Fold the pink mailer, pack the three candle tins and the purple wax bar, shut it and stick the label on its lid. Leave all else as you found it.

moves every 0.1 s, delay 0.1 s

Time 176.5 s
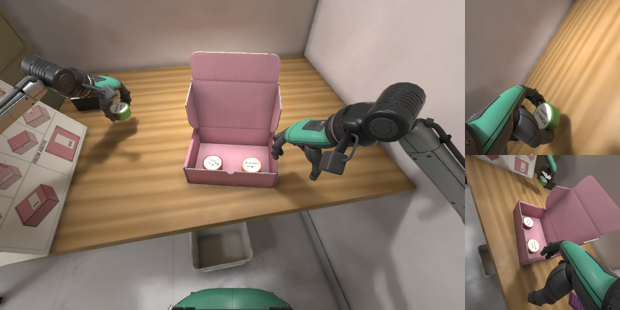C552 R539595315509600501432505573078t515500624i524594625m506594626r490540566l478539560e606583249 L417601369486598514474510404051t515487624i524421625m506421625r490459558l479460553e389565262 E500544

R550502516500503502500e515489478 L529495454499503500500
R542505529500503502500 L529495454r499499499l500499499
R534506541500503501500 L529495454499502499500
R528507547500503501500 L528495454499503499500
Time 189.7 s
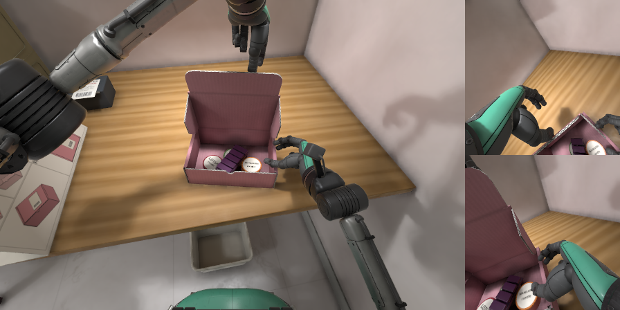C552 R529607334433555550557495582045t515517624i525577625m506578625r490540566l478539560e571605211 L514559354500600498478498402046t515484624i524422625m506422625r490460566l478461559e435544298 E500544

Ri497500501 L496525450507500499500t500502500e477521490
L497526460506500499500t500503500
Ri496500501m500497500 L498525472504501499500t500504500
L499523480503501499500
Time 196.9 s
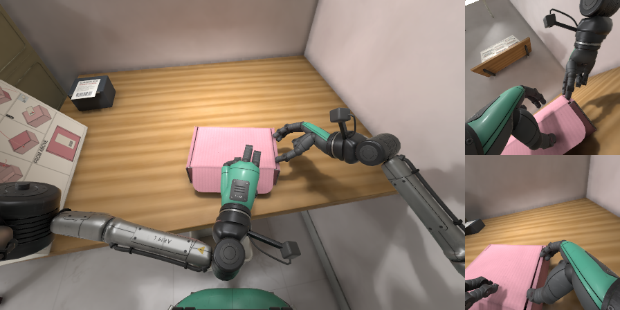C552 R533605338426567505510505599070t519504624i524589625m506590625r491541566l479539559e601592236 L512604318514566574489576435061t515494624i524418625m507418625r490460566l479461560e418579279 E500544

R503501501t492501500 Lt501490501
R502505501t491500500 Lt502490500
R500508500 L500500506t502491500
Rt491501499i499500500 L500498509t502492499
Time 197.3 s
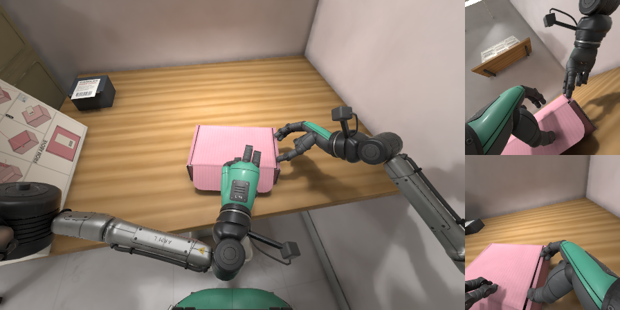C552 R534605337426567504511505599070t518504625i524589625m506590625r491541566l479539559e602591235 L512605318514565575489576436057t515490625i524418625m507418625r490460566l479461560e419579278 E500544

Rt490500499 L500497512
Rt489500499 L500497513500500500500t501493499
Rt488500499i498499501 L500496512499499500500
L500493511497499501500
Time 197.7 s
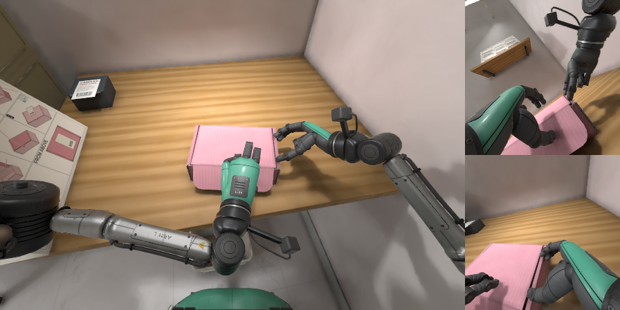C552 R534605338426567504510505599070t518505625i524590625m506590625r491541566l479539559e601591236 L513603320514565574488576436056t516489624i524418625m507418625r490460566l479461560e418578279 E500544

Rt487500499i498498501 L500490511496500501500t500491500e499491506
Rt487500499i498498500 L500487511494500501500t499492500
Rt486500499 L500486511492500501500
L501484511491500502500
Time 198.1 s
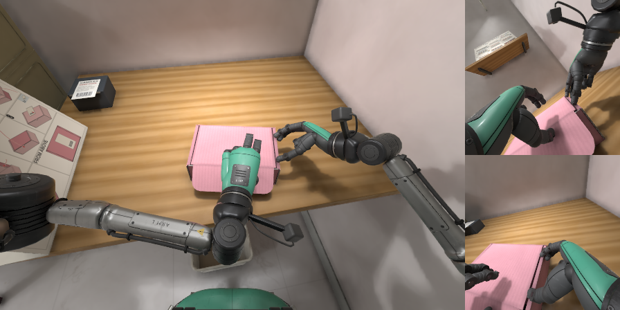C552 R534605338425566505511505599070t518504625i524589626m506589625r491541566l479539559e601591236 L512600322513571569488571430050t516484624i524418625m507418625r490460566l479461560e418575281 E500544

Rt485501499 L501483511489500502500t499500500
Rt485501498i498500499 L501483512489500502500t499504500
Rt486500498i498501499 L501485513489500502500t500506500e501487509
Rt495504500i499499500m500498500r500500499 L501490514488500502500t500506500e502487509
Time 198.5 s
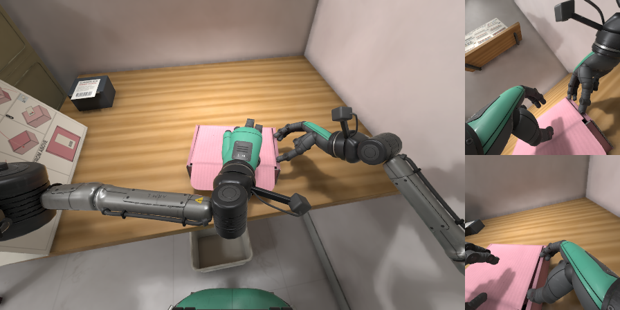C552 R534605338425566505511505599070t517504625i524589626m506589625r491541566l479539559e601591235 L513593326511581558486559420049t515482624i524418625m507418625r490460566l479461560e418571283 E500544

Rt497508500i500496500m500496500r500500497l500500498 L501494515488500502500
Rt497506500i500497500m500497500 L501496515491500501500
Rt497505500i499498500m500499500r499500497l501500497 L501497512493500501500
R499507500t496503500m500501500r499500497 L500498508
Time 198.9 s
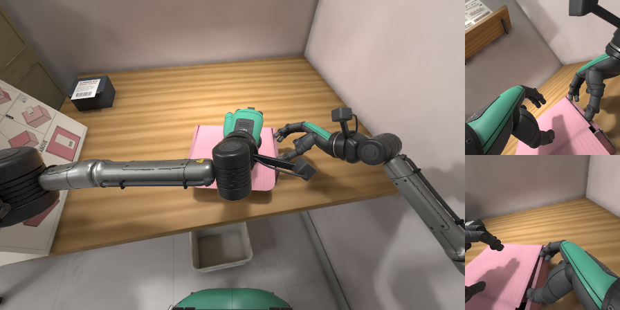C552 R534606338426567504510505599068t519504624i525589625m506586625r491541564l479539558e601591235 L513591331508589544484545412055t515488624i524418625m507418625r490460566l479461560e419567286 E500544

Rm500502500l500501499 L500499503
Rt495503500i498499500r500501500
Rt495502500r500500501
R500505500t495508501i498496501m500496500l500500501 L500498501499500500500t500497500i500504500m500503500
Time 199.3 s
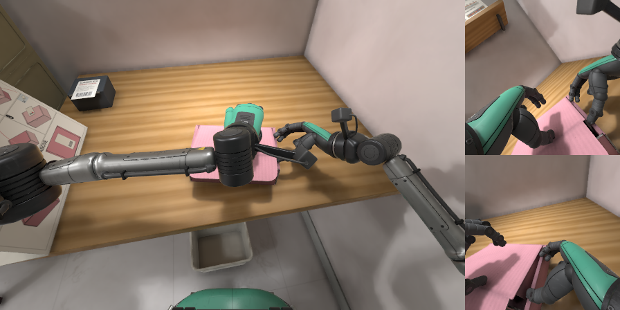C552 R534606338426567504510505599070t520504624i525589625m506588625r490541562l479540556e601591235 L513590333508591542484542411055t515488624i524418625m507418625r490460566l479461560e420567287 E500544

R503498500499502499500t496519499i498491500m500490499 L500489502495501500500t500494500i499503500r500500499l500500499
R505493500501503501500t497530497i497485500m500486498r500501498l500500498 L500480502492501501500t501485499i499507500m500507499r500500497l500500498
R505494498505506505500t499532494i498483499m500485497r500500497l501501498 L501476501491501502500t501478496i499510499m499510497l501500497
R504498495509509509500t498488501i500504500m500506501r500499503l501499503 L501475500491500502500t500504500i501500500m500499500r500500501l501500501e507485509
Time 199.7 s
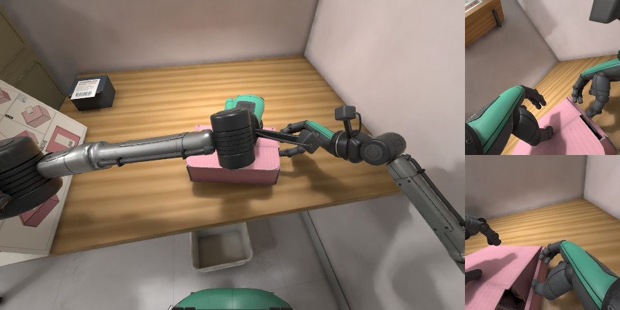C552 R535604337425566507513504599035t517526623i523577625m506576624r490541561l478540555e602591234 L513585333507594534483535408039t515477624i523424625m506424625r490460564l478461558e420565287 E500544

R503500493510511511500r500499505 L501475500491500502500m500496501l500500502e508484509
R503500494508509509500 L500479500492501501500i500494501l500500502e506488507
hold
R500501500501501501500
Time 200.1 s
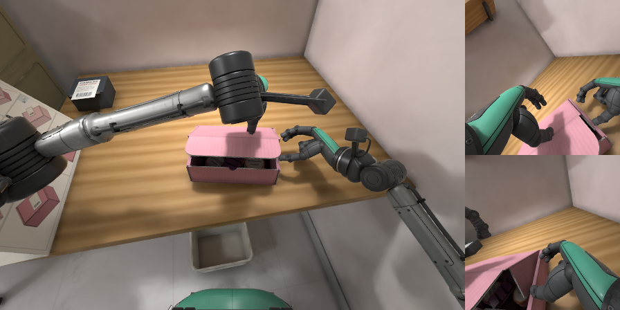C552 R536603336419553525526495596058t515510625i523584625m506584625r490540565l479539559e598595223 L513576333505597523481524405047t515484624i524422625m506422625r490460566l479461560e423559292 E500544

L500500501
R500500500
hold
R501499499 L501499499
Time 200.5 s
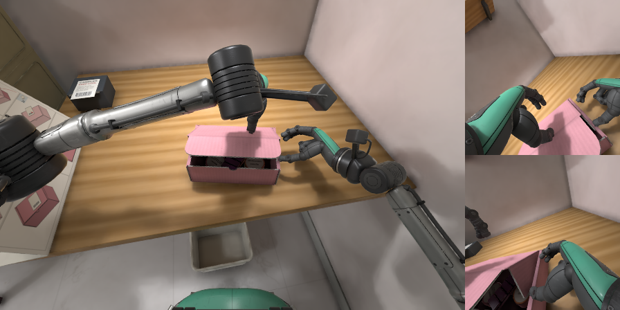C552 R536603336419553525526495596060t515509625i523584625m506584625r490540566l479539559e597595221 L513576333505597523481523405048t515485624i523421626m506422625r490460566l479461560e423559291 E500544

R502500499501501501500 L501498499500500501500
R502500497504504504500 L501491499497500501500
R502501495508508508500 L501483500493500502500
R502501493510510510500 L500483500494500501500
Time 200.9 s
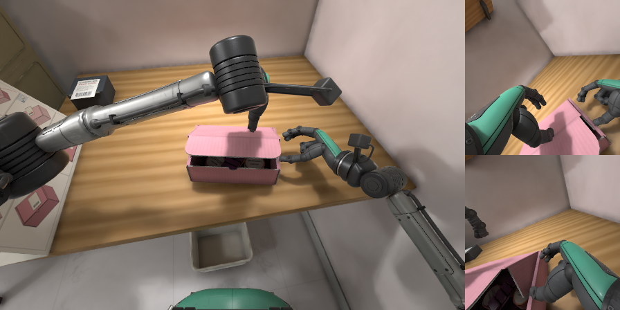C552 R537603335418549530530492595060t515509625i523584625m506584625r490540566l479539559e596595219 L513573332504598520481520404048t515485624i523421626m506422625r490460566l479461560e424558292 E500544

R502501493510510511500
R502501494510510511500 L500498500
R502502494510510511500
R502501496507508508500
